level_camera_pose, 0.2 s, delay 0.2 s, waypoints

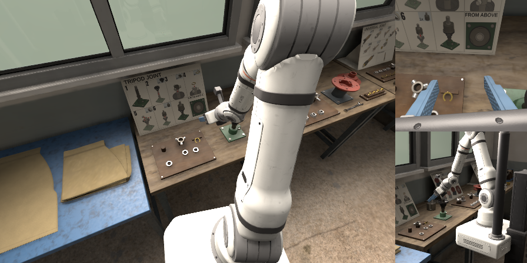R 49 570 572, -36 72 59, 85 0 52, 68. Camera 1575, 0 76 64, 100 0 0
R512642393464572559585500552068

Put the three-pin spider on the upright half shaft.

R491657386458576550577501564068
